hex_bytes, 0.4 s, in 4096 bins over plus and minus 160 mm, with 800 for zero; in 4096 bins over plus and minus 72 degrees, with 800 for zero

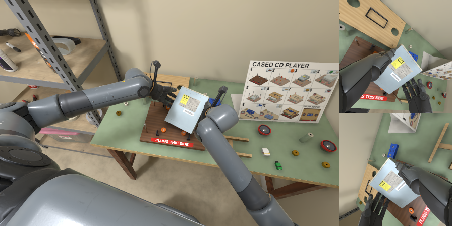R 92 509 425, -70 30 64, 57 79 24, 30, tips 58 103 74, 34 145 95, 6 154 99, -22 145 96. L 51 505 444, 89 33 -31, 7 -78 -62, 29, tips 58 -103 74, 33 -144 95, 6 -154 100, -22 -144 96. Base. Camera 1494, 0 80 60, 100 0 0

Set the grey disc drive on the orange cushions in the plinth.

7FD7BF8A1800804806CFE8008008008007E88098008127F57FD7F480980783F898800800800D29800800800800800800800813819801807810800800800
